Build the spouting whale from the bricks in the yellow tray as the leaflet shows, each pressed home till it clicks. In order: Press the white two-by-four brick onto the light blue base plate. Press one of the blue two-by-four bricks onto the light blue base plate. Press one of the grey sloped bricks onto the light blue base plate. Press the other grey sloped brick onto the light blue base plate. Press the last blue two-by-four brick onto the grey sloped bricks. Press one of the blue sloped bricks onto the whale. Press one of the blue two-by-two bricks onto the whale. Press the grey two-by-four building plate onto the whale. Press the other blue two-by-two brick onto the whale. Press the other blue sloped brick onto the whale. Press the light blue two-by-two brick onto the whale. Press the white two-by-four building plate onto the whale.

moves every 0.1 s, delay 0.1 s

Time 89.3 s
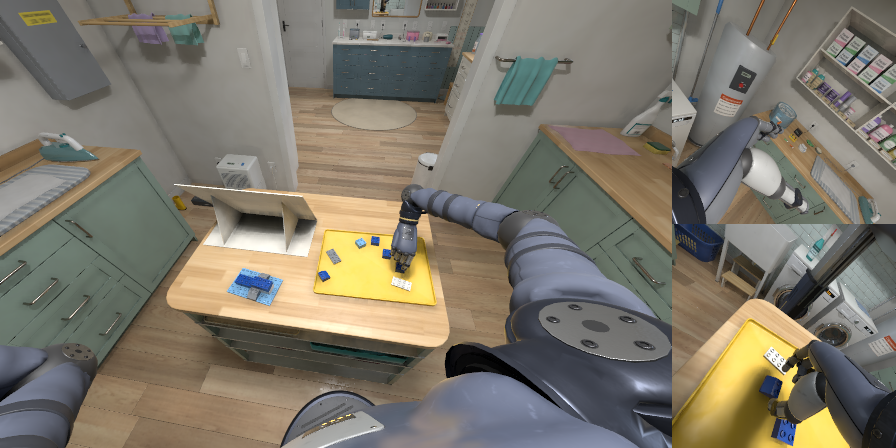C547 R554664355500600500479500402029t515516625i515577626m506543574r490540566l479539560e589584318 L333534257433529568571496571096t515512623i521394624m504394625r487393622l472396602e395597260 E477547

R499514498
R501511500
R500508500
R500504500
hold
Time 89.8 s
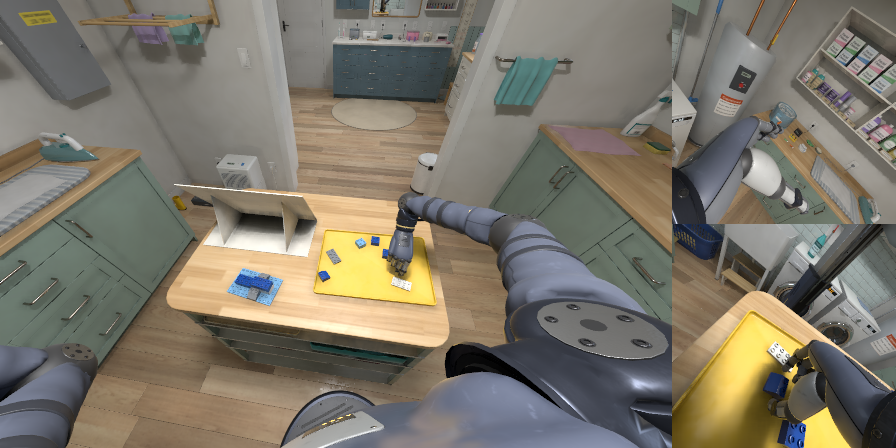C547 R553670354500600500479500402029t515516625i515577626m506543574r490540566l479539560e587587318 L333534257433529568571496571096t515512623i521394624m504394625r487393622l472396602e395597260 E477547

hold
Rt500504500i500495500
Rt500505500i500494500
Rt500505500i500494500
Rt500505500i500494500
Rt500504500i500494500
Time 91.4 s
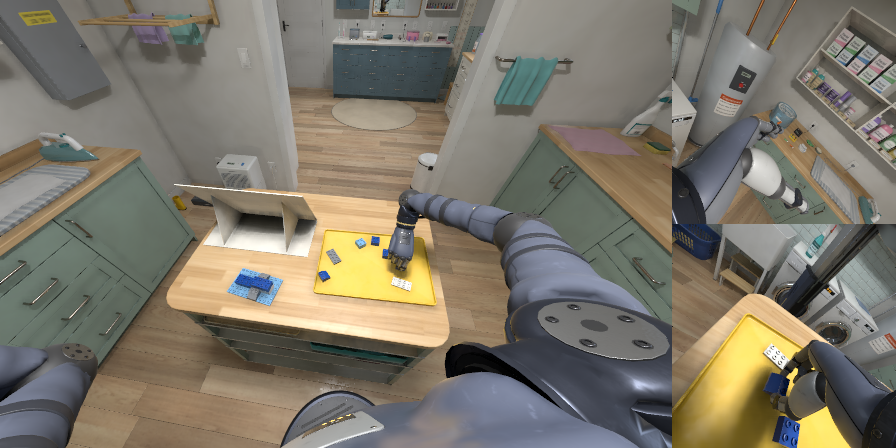C547 R552664354500600500474500403015t515524624i515566625m507543569r490540561l479539555e589585318 L333534257433529568571496571096t515512623i521394624m504394625r487393622l472396602e395597260 E477547

R478481497500515500500
R475484497500517500500m500500497r500501497l500501498
R475487497500518500500
R475489497500519500500m500500497l500501498
R475491497500519501500e505496499
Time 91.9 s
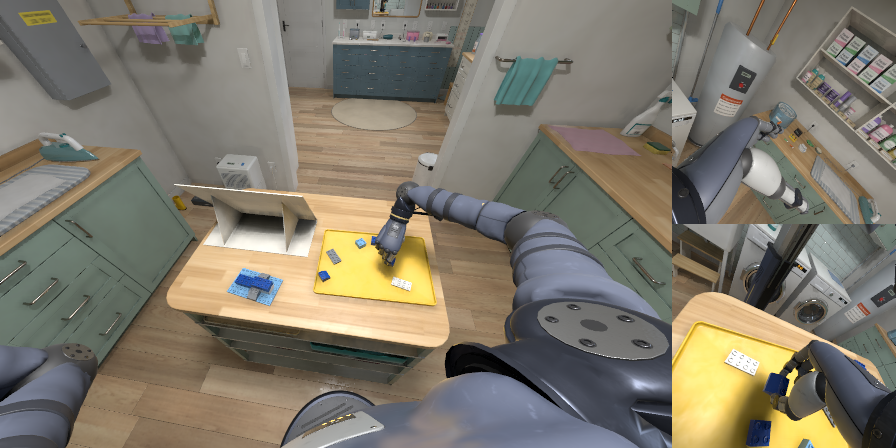C547 R539655352501600500446501416015t515524624i516566625m507544565r490541557l479540552e593583316 L333534257433529568571496571096t515512623i521394624m504394625r487393622l472396602e395597260 E477547

R475492497500519501500t502517496m500501498r499501499l500501499
R474493497500519500500
R474493497500518500500
R474494497500518501500m500501499r500502499l500501499
R474495497500519501500
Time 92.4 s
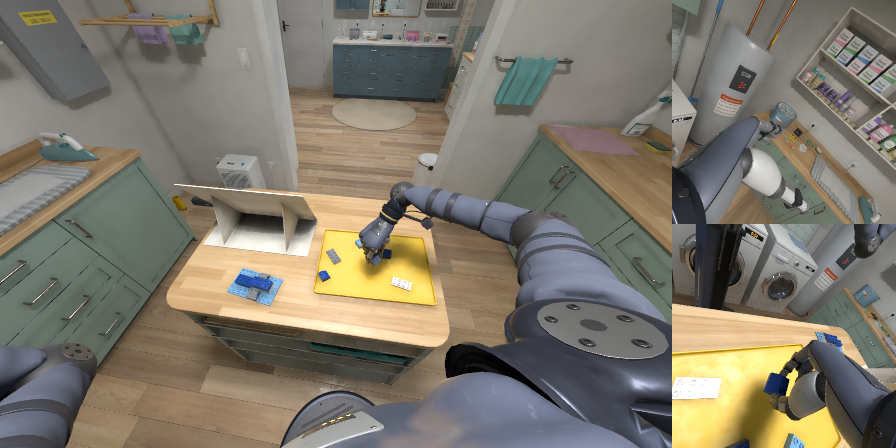C547 R525651351501600500420500440016t515525624i516566625m507545563r490542556l478541551e595582315 L333534257433529568571496571096t515512623i521394624m504394625r487393622l472396602e395597260 E477547

R475495496500519500500
R475495497500518500500
R475495497500518501500
R474496497501519501500
R474496497501519500500
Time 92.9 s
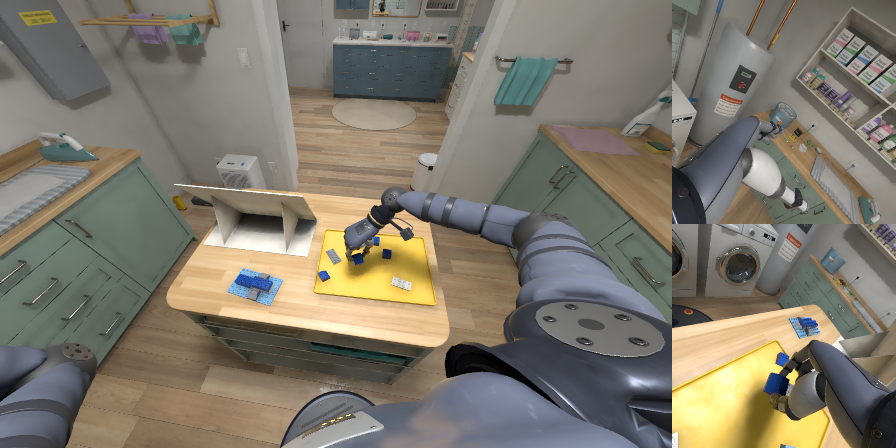C547 R511649349500600500404500471016t515525624i516566625m507545563r490543556l478542551e595582315 L333534257433529568571496571096t515512623i521394624m504394625r487393622l472396602e395597260 E477547

R474496496500519500500e496498504
R474496497500518500500
R474497497500518501500
R475498497500519501500
R475498497500519500500
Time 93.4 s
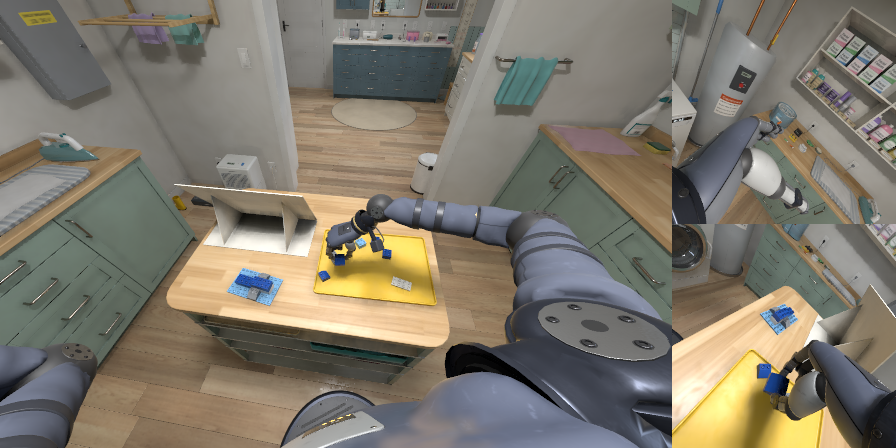C547 R497648348500600500400500506016t515525624i516566625m507545563r490543556l478542551e592583317 L333534257433529568571496571096t515512623i521394624m504394625r487393622l472396602e395597260 E477547

R474497496500519500500
R474497497500519500500
R474498497500519500500
R474499497500519500500
R475499497500519500500
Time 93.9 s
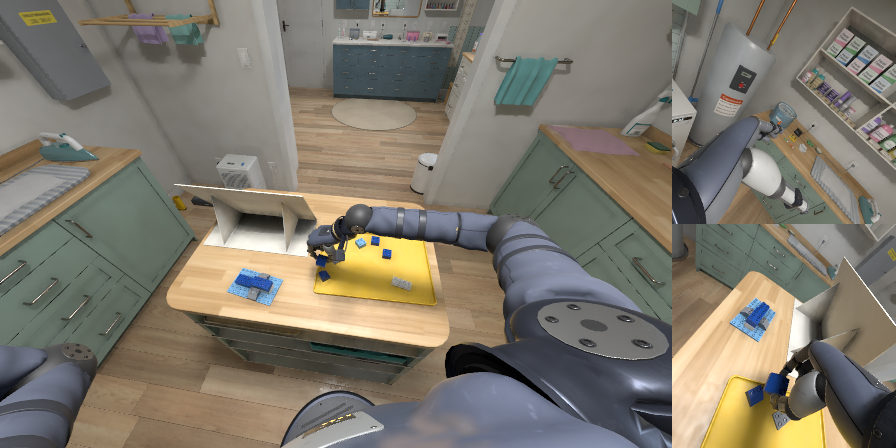C547 R483647346500600499408501540016t515525624i516566625m507545563r490543556l478542551e583589319 L333534257433529568571496571096t515512623i521394624m504394625r487393622l472396602e395597260 E477547

R475499497500519500500
R474499497501519500500
R474500496500519500500
R474500497500519500500
R474500497500518500500
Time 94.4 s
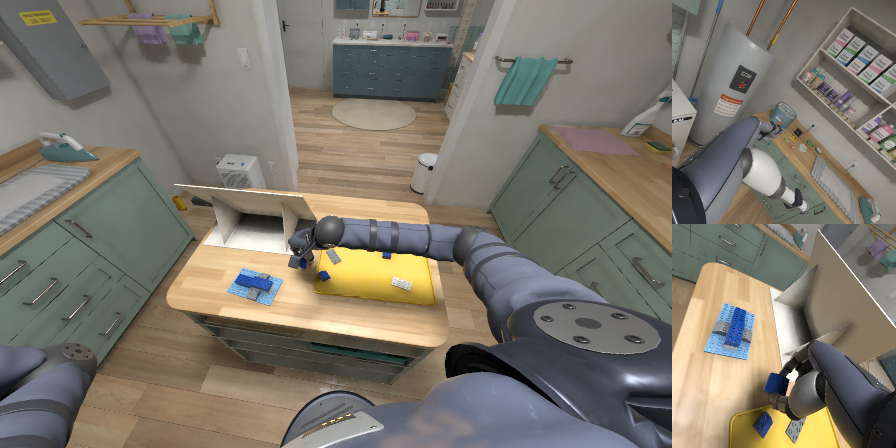C547 R469646344500600499428501570016t515525624i516566625m507545563r490543556l478542551e567599320 L333534257433529568571496571096t515512623i521394624m504394625r487393622l472396602e395597260 E477547

R474501496500518500500
R475501497500519499500e463511499
R475501497501519499500t503517496e461509498
R474501497501518500500e461508495
R474503496500518500500e460508493
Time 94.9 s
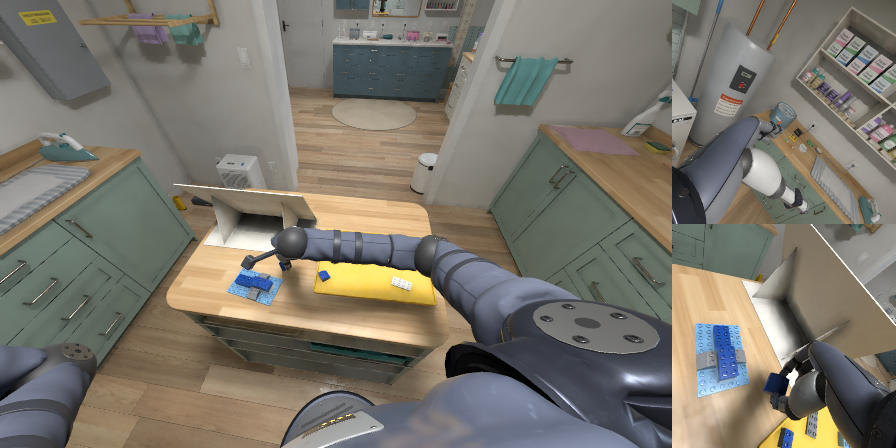C547 R455647343500600499456501590016t516524624i516566625m507545563r490543556l478542551e547605318 L333534257433530568571496571096t515512623i521394624m504394625r487393622l472396602e395597260 E477547

R475503496500519500500
R475503497500519500500
R474503497500518500500
R474504497500518499500
R474505497500518499500
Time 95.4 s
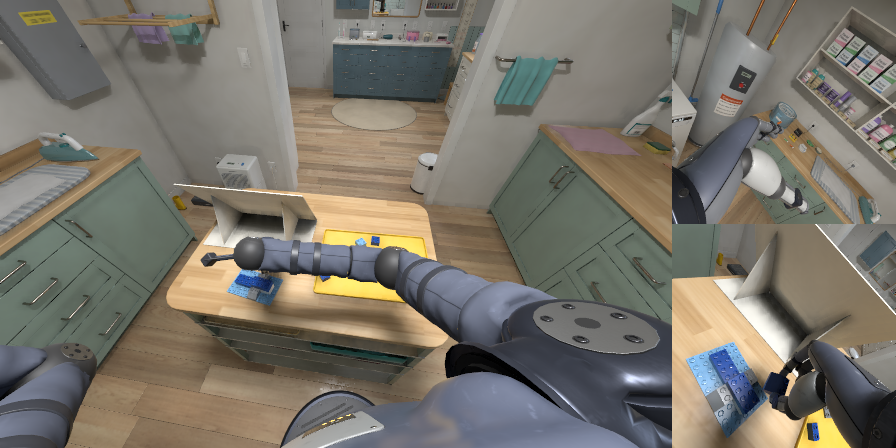C547 R441649341500600498490502599016t517525624i516566625m507545563r490543556l478542551e524607312 L333534257433529568571496571096t515512623i521394624m504394625r487393622l472396602e395597260 E477547

R474507497501518500500e459490489
R475508497501518500500e460484491
R477510497500517500500e462483490
R480512497500515500500e465483488
R484515498500511500500e471485488
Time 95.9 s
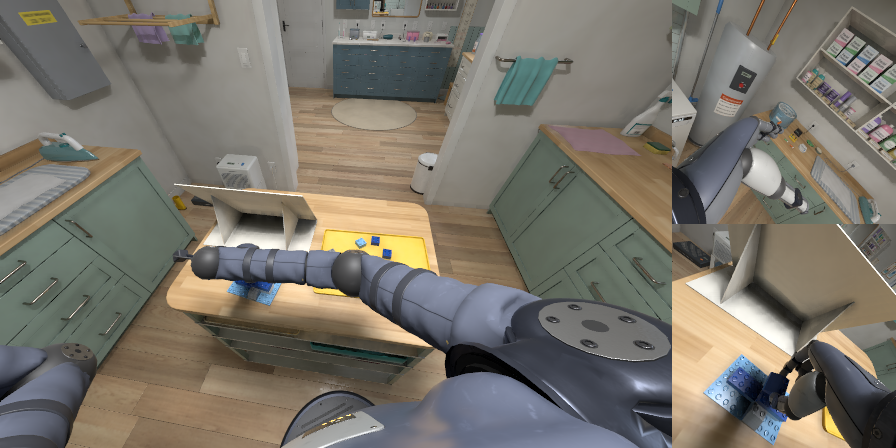C547 R428654339500600499522501597016t517525624i516566625m507545563r490543556l478542551e503600306 L333534257433530568571496571096t515512623i521394624m504394625r487393622l472396602e395597260 E477547

R489517499500508500500e477488488
R495517500e486494492
R499514500e494498496
R500508500500501501500t501516496e498500499
hold
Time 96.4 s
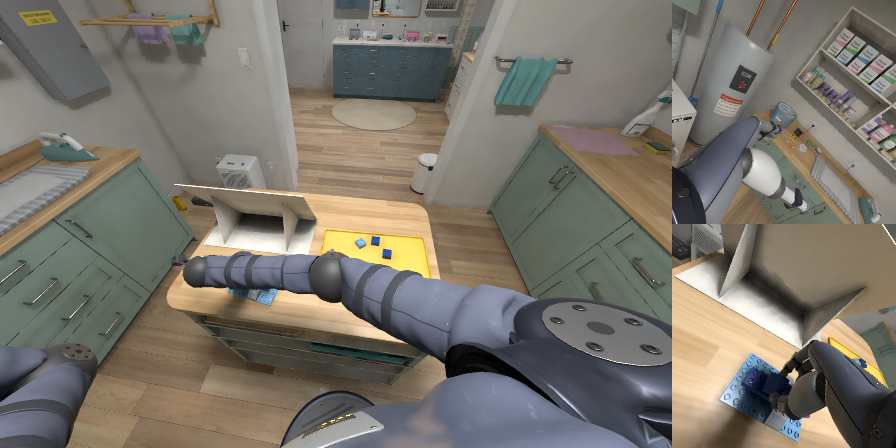C547 R425662339500600499530501595016t517524624i516566625m507545563r490543556l478542551e496597302 L333534257433529568571496571096t515512623i521394624m504394625r487393622l472396602e395597260 E477547

R500499500500500500500
hold
R501500500
R503501500500499500500
R504502499e505500505
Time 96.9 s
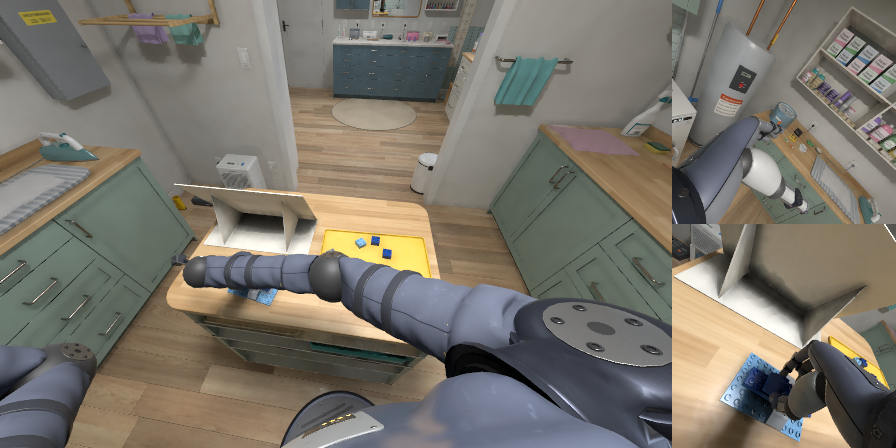C547 R425662339500600499529501596016t516524624i516565625m507545563r490543556l478542551e497597302 L333534257433529568571496571096t515512623i521394624m504394625r487393622l472396602e395597260 E477547

R503503499e503498504
R501502500e500497502
R500503500t500517496
R500503500
R500503499
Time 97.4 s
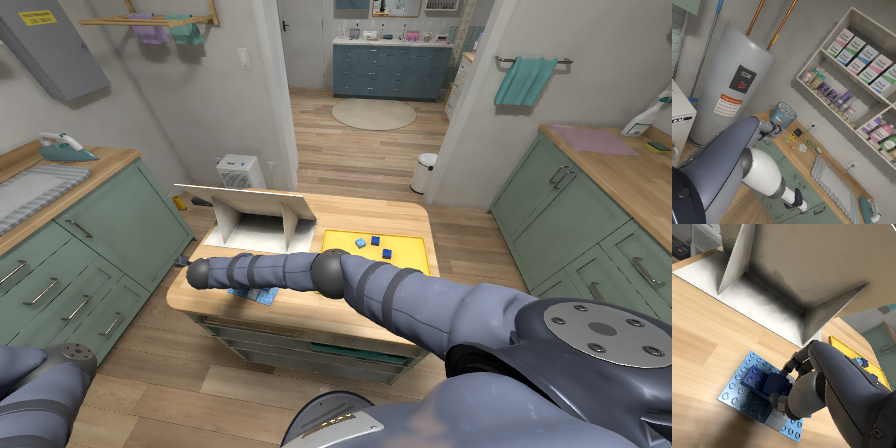C547 R426663339500600499529501596016t516524624i516565625m507545563r490543556l478542551e497596303 L333534257433529568571496571096t515512623i521394624m504394625r487393622l472396602e395597260 E477547

R500503500
R500504500
R501505500
R501506500
R501508499
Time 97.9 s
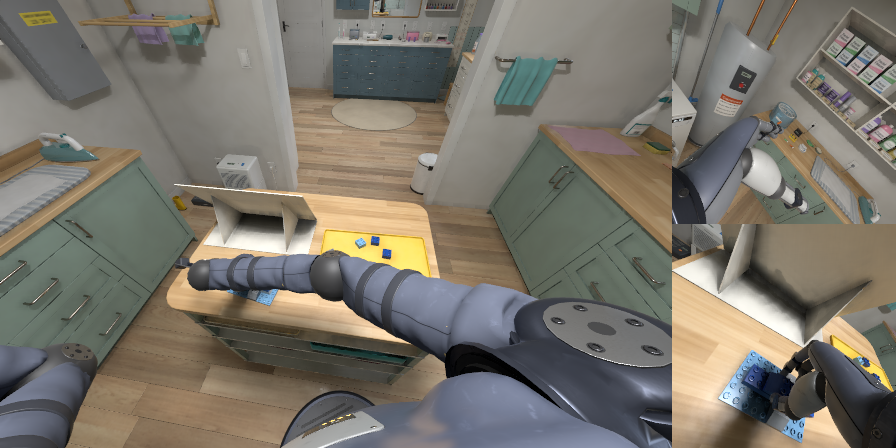C547 R425665339499600499529501596016t515524624i516565625m507545563r490543556l478542551e496597303 L333534257433529568571496571096t515512623i521394624m504394625r487393622l472396602e394597260 E477547

R501511499
R501511499e499500499
R501509499
hold
hold
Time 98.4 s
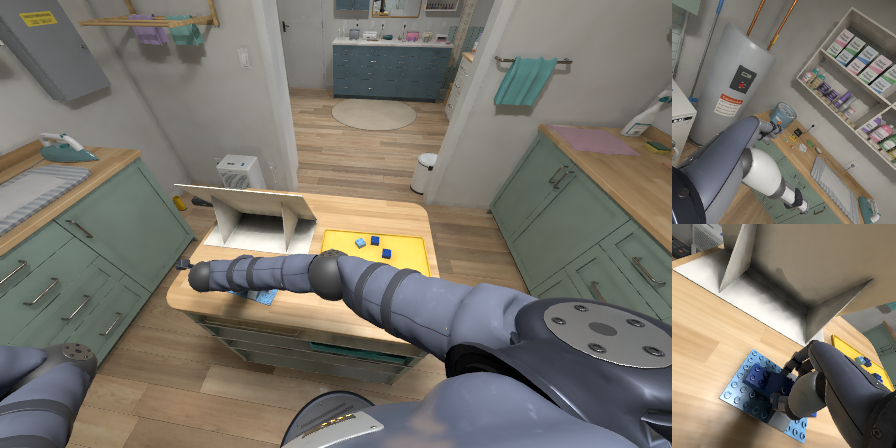C547 R425666339499600500529500596016t515525624i516566625m507545563r490543556l478542551e495596303 L333534257433529568571496571096t515512623i521394624m504394625r487393622l472396602e394597260 E477547

R501509499t502519495i503481494
R502510499t503527491i504474490
R502511499t503528491i504473490
R502512499i504472489
R502513499e499499499
R502514499e498498499
Re498499498
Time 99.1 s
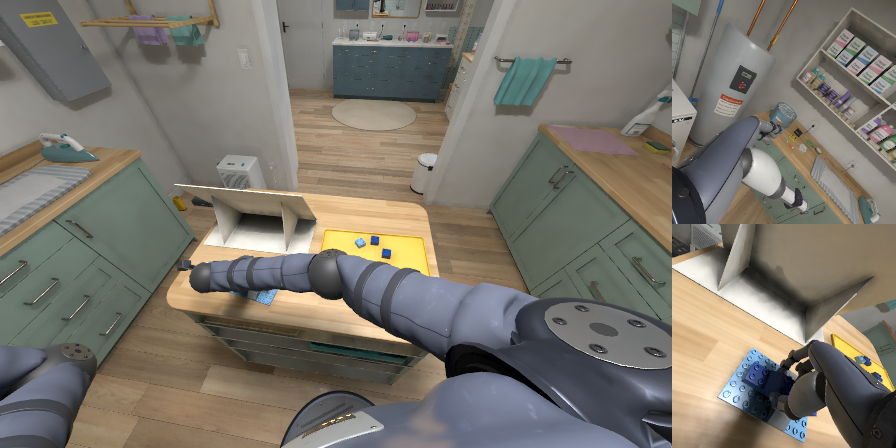C547 R425666339499600500530500596015t518525624i524565626m507545563r490543556l478542551e494595304 L333534257433529568571496571096t515512623i521394624m504394625r487393622l472396602e394597261 E477547

R499513500
hold
hold
hold
R499510500t500522494i495478492
R499507500t500507498i497493498
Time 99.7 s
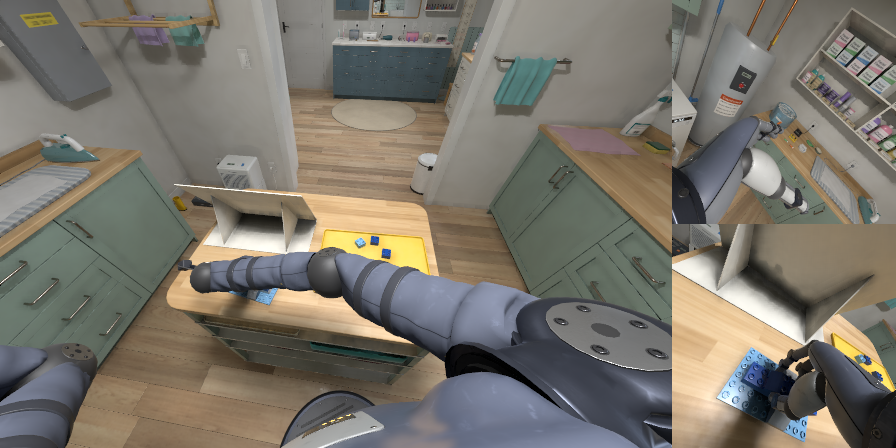C547 R425667339499600500530500595015t518525624i524565625m507545563r490543556l478542551e494595304 L333534257433529568571496571096t515512623i521394624m504394625r487393622l472396602e394597261 E477547

R499504500t500499500i501500500
R500502500t501498500i503502500
R500501500t501497500i503503500
R500498499t501496500i502504500
R500491499t499493500i497508500m500499505r500498504l500498504
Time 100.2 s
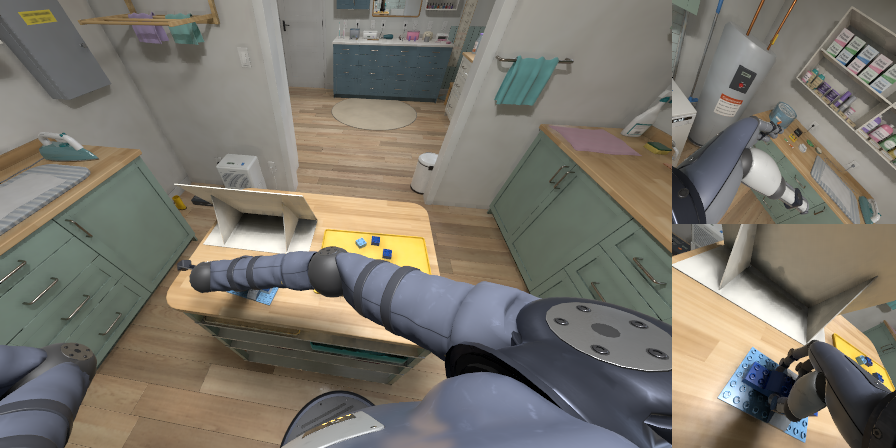C547 R426666338500600499529501596021t518521624i525569626m507545563r490543556l478542551e496594303 L333534257433529568571496571096t515512623i521394624m504394625r487393622l472396602e395597260 E477547

R502484500t498495500i494507500m500498507r500499503l500499503
R509478502500499501500i494506500m500499508r500498507l501498506e516493521
R518475505501499502500i494503500m500500506r500500504
R531476508501499503500t499500500m500500505r500500504l500500503
R542480509501499505500i496501500r500500502l500500502
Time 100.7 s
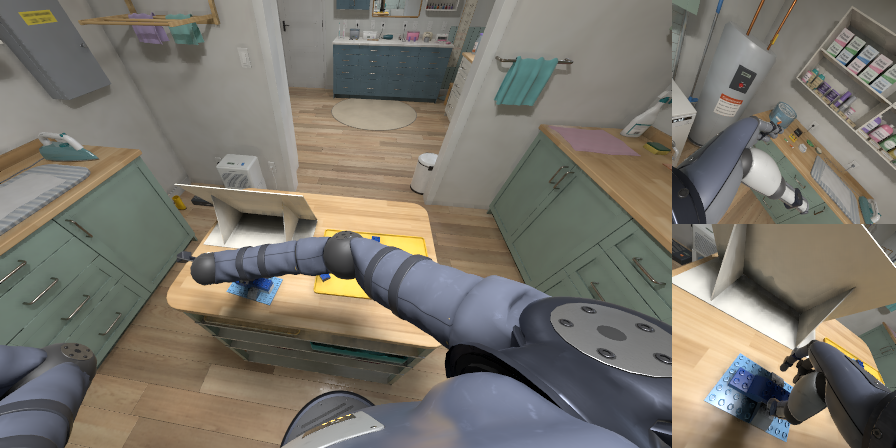C547 R433655340497600500528501596029t516516624i517577626m507544572r490541563l478540557e508592315 L333534257433529568571496571096t515512623i521394624m504394625r487393622l472396602e395597260 E477547

R549486510501499505500r500500502l500500502e559500529
R552490511501499505500e560499523
R552493511501500506500r500500502e561499517
R552495511502499506500r500499501e561499512
R552496511502499505500r500499501l501499501e561497507
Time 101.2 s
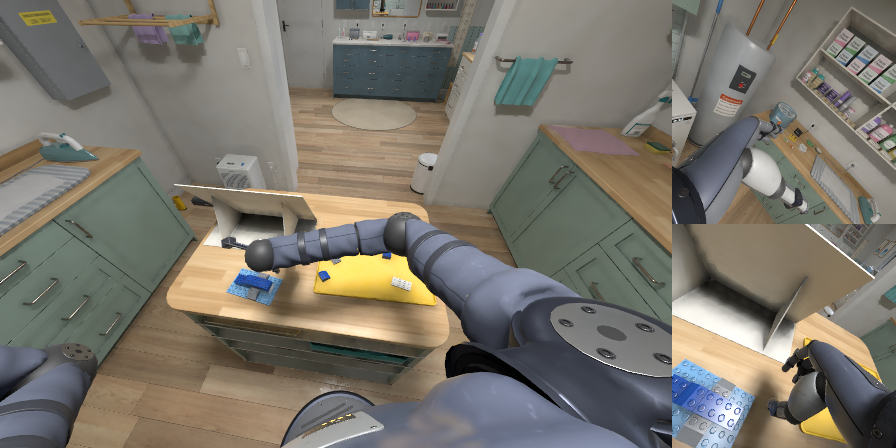C547 R460650346486599503526500597029t515516624i515577626m507543574r490541565l478540559e540592326 L333534257433529568571496571096t515512623i521394624m504394625r487393622l472396602e395597260 E477547

R552498511501499505500e561495502
R552499511501499506500e561492498
R552500511501499506500e560489494
R551500511502499506500e559488489
R551501511502499506500e557487484
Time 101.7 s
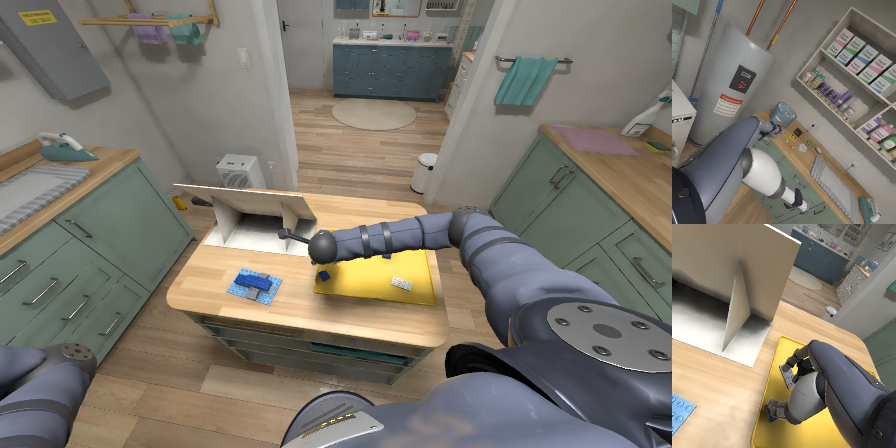C547 R487649353475597506524500597029t515516624i515577626m507543574r490540566l479539560e573588325 L333534257433529568571496571096t515512623i521394624m504394625r487393622l472396602e395597260 E477547

R552503510501499506500e556485480
R552503511501499506500e552482478
R551504511502499506500e547481476
R551505511502499506500e543479474
R551506511501499506500
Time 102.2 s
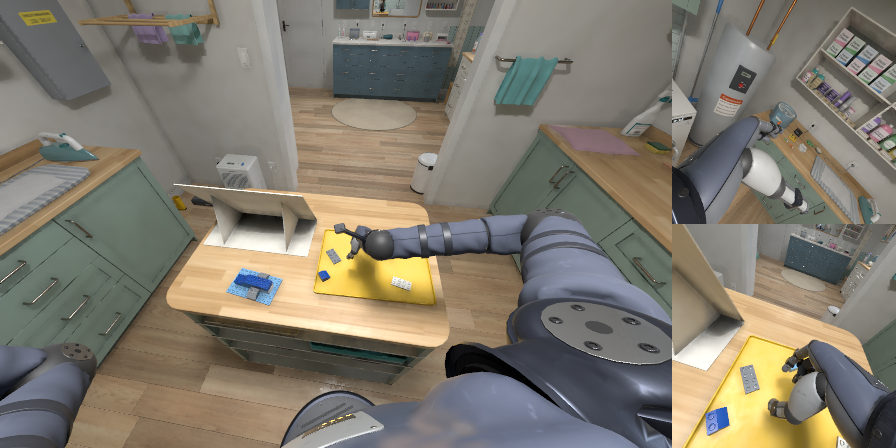C547 R515651359464593508522500597029t515516624i515577626m507543574r490540566l479539560e600578312 L333534257433529568571496571096t515512623i521394624m504394625r487393622l472396602e394597260 E477547

R550507511501499505500
R547508510502499505500
R542509509502499505500
R535509507501499504500
R528509506500500503500
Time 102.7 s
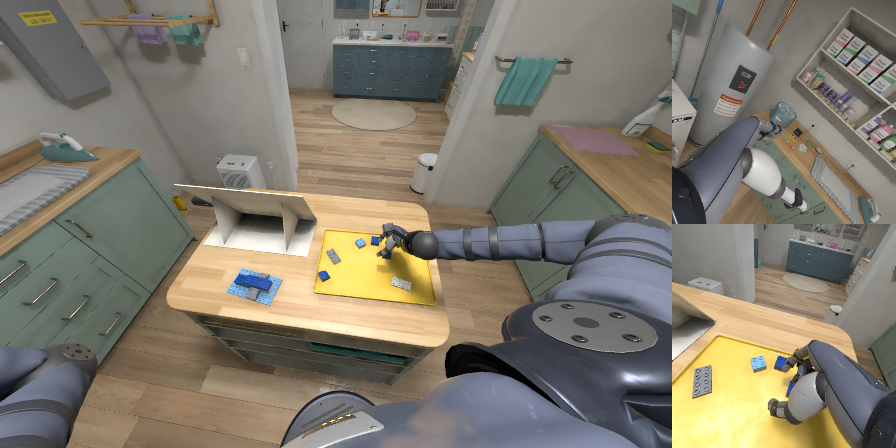C547 R538655364456589509520500598029t515516624i515577626m507543574r490540566l479539560e613570301 L333534257433529568571496571096t515512623i521394624m504394625r487393622l472396602e395597260 E477547

R519510504500500502500
R512510503501500502500
R506506501
R502502500
hold
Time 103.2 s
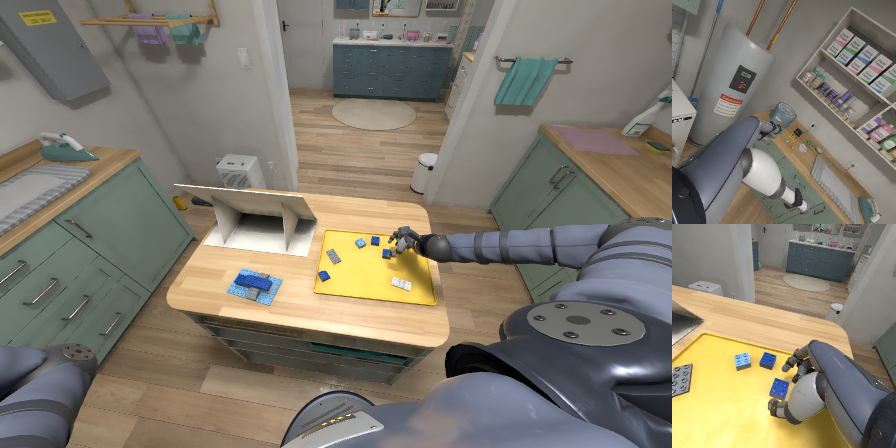C547 R544659365453588510520500598029t515516624i515577626m507543574r490540566l479539560e615569299 L333534257433529568571496571096t515512623i521394624m504394625r487393622l472396602e395597260 E477547

hold
R500507504
R501514508
R501517508
R501516505
R500514502
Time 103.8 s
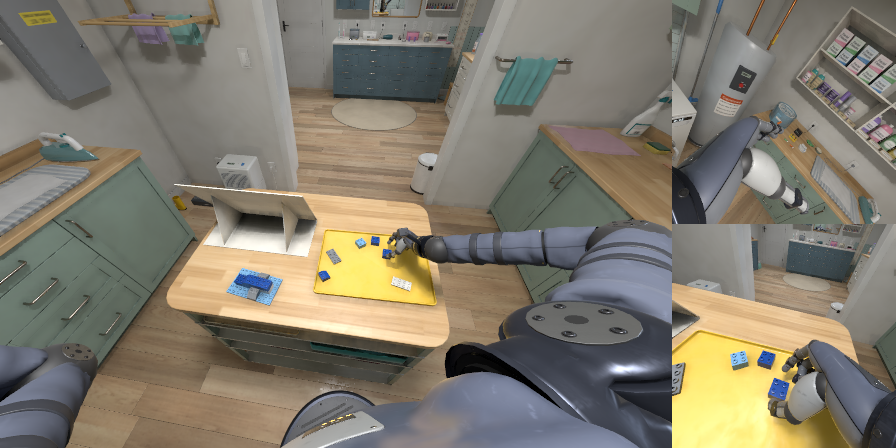C547 R545664368453588510520500598029t515516624i515577626m507543574r490540566l479539560e612574301 L333534257433529568571496571096t515512623i521394624m504394625r487393622l472396602e395597260 E477547

R500512500
R500509500e496504504
R501507500
R500504501
hold
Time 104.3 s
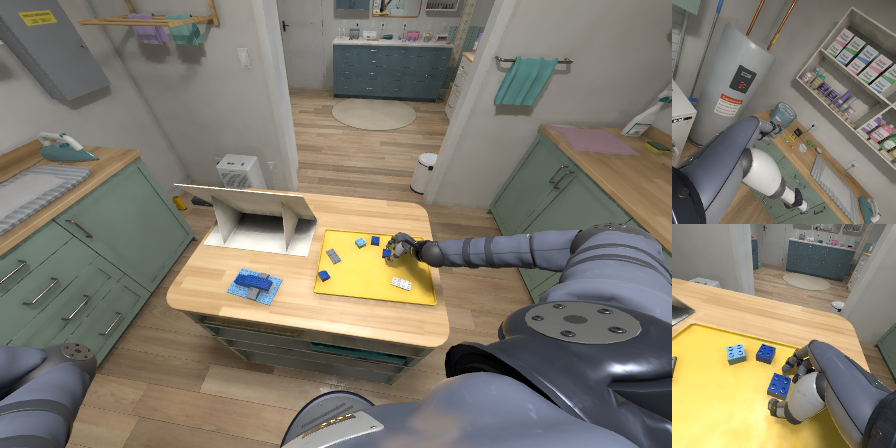C547 R545670369453588510520500598029t515516624i515577626m507543574r490540566l479539560e610576302 L333534257433529568571496571096t515512623i521394624m504394625r487393622l472396602e395597260 E477547

hold
hold
Rt500505500i500494500
hold
Ri500494500
Rt500504500i500494500
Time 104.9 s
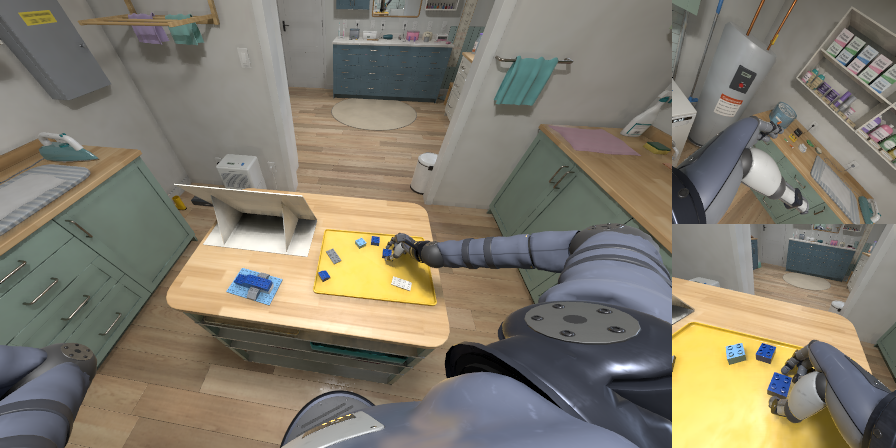C547 R545670368453588510520500598022t515521624i515572626m507543574r490540566l479539560e610576302 L333534257433529568571496571096t515512623i521394624m504394625r487393622l472396602e395597260 E477547

Ri500494500
Rt500503500i500493499
Rt499504500i500493500
Rt500502500i501496499
Rt500509498i501491498m500500498r500500498l500501498
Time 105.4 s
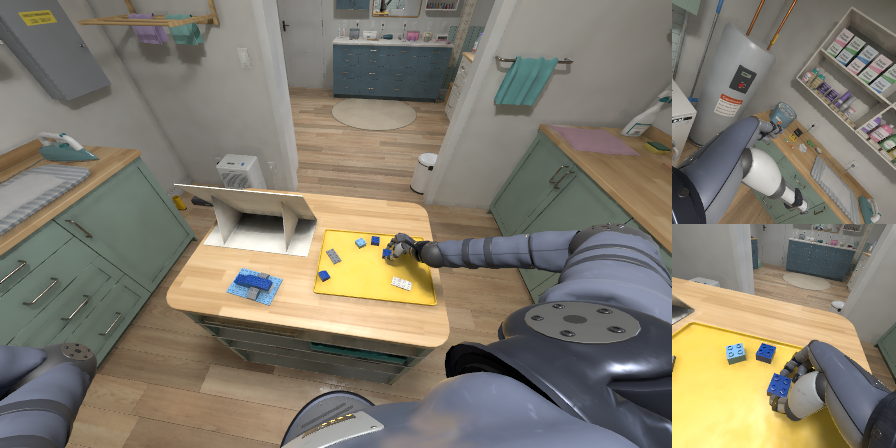C547 R545670369453588510520500598017t515522625i515566626m507543574r490540566l479539560e610576302 L333534257433529568571496571096t515512623i521394624m504394625r487393622l472396602e395597260 E477547

Rt501515496i502486495m500500497r500500497l500500497
R500495499t501517496i502485495l501500497
R499486499t502517496i503484495m500500497r500500497l501500497
R493478499t501517496m500500497r500500497
R483474497m500500497l500500498
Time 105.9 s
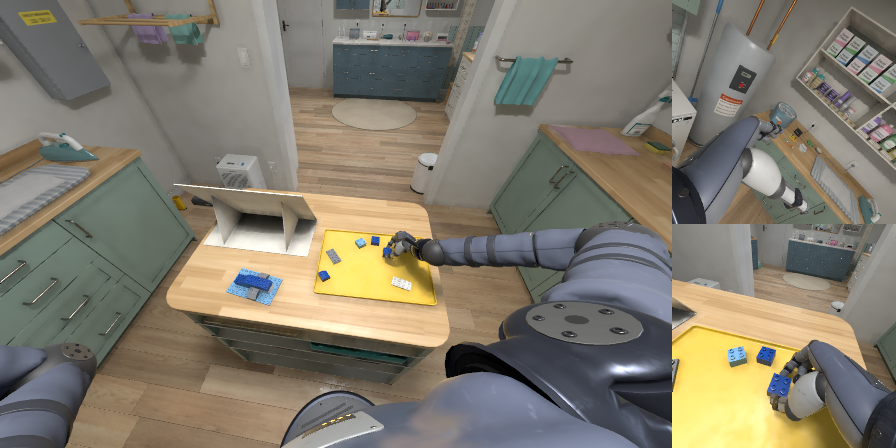C547 R544664368453588510520500598016t515524624i516565625m507544570r490540562l479539555e612573302 L333534257433529568571496571096t515512623i521394624m504394625r487393622l472396602e394597260 E477547

R470475493m500500497r500500497l500500498
R460477491500501500500
R453481491t502517496m500500497r500501497l500501498
R450485490499501500500e480511519
R449487490m500500497l500501498
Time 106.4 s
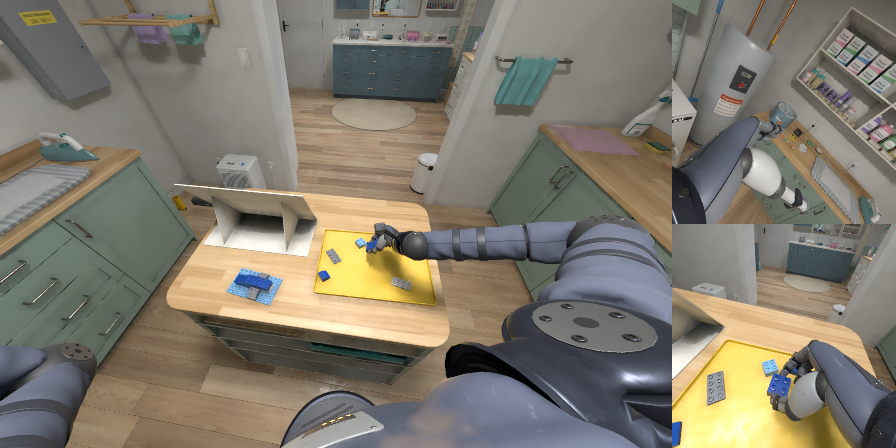C547 R522653364453588510522500598016t515524624i516565625m507544566r490541558l479540553e606575307 L333534257433529568571496571096t515512623i521394624m504394625r487393622l472396602e395597260 E477547

R449489489500501500500r499501498
R448490489
R448492489500501500500m500501499l500501499e463519521
R448493489e459517521
R448494489500501500500t502517496r500502499e457518518
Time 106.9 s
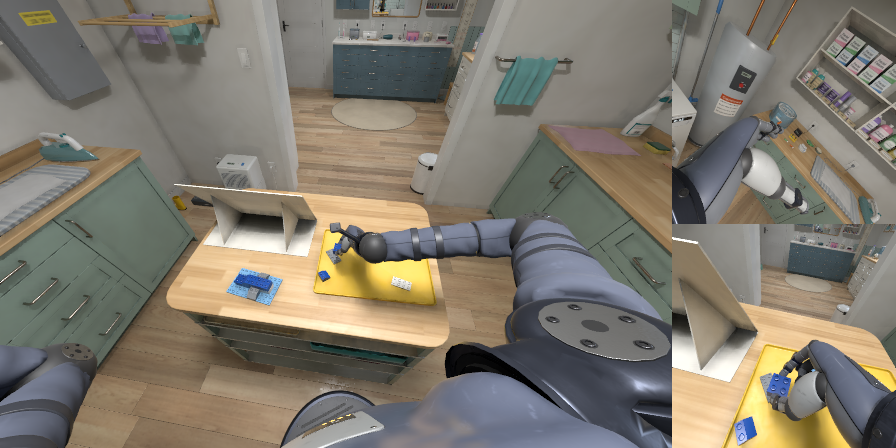C547 R494648358453588511523500597016t515524624i516565625m507544563r490542556l478541551e588585318 L333534257433529568571496571096t515512623i521394624m504394625r487393622l472396602e395597260 E477547

R448496489500501500500e454519515
R448497489501501500500e451518512
R448497489501501500500e449515510
R448498489500502500500e448513507
R448500489e447512503
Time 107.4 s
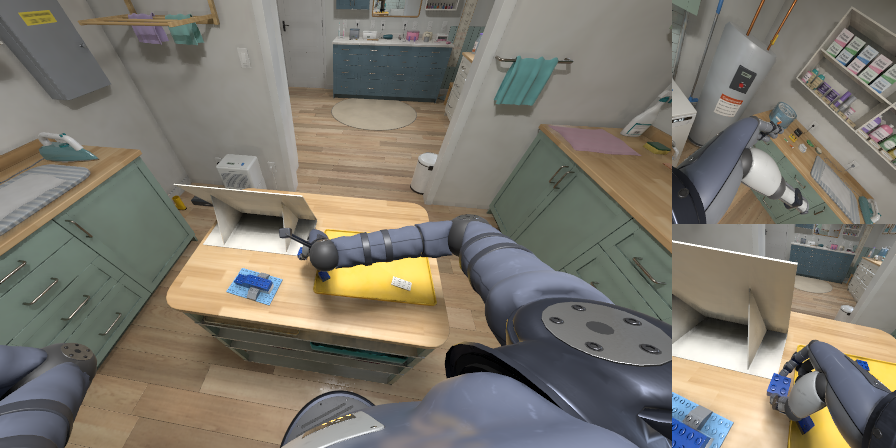C547 R466647352454588512526500597016t515524624i516565625m507545563r490543556l478541551e561594324 L333534257433529568571496571096t515512623i521394624m504394625r487393622l472396602e394597260 E477547

R448501489500501500500e448510500
R449502489e447509496
R449503489500501500500e447507493
R449505489e447506489
R449508489501501500500e448504485
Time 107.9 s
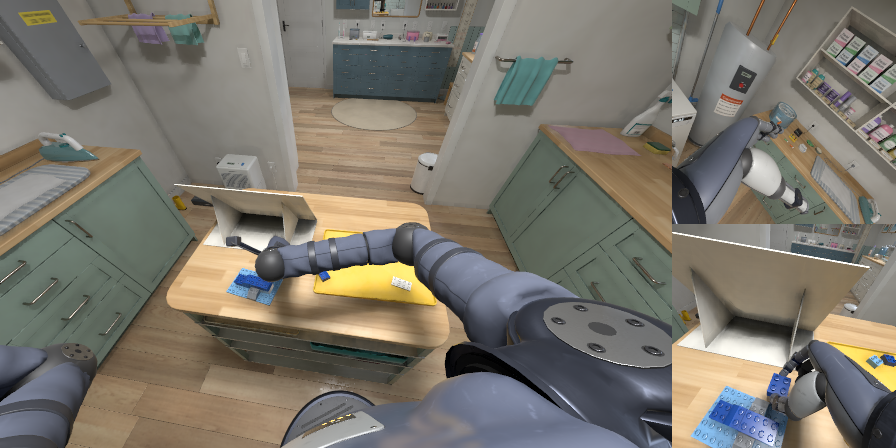C547 R438648346454588513527500596016t515524624i516565625m507545563r490543556l478541551e533599321 L333534257433529568570496571096t515512623i521394624m504394625r487393622l472396602e395597260 E477547

R453512490e451504482
R459515490500501501500t503517496e457503481
R469518492
R479520496
R490520498
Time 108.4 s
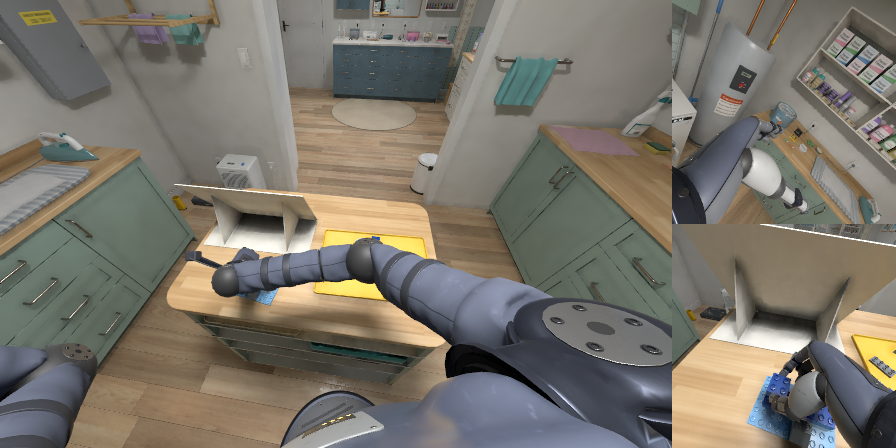C547 R418657341454588514529500596016t517524624i516565625m507545563r490543556l478541551e512601312 L333534257433530568570496571096t515512623i521394624m504394625r487393622l472396602e395597260 E477547

R497517499
R500512500
hold
hold
hold
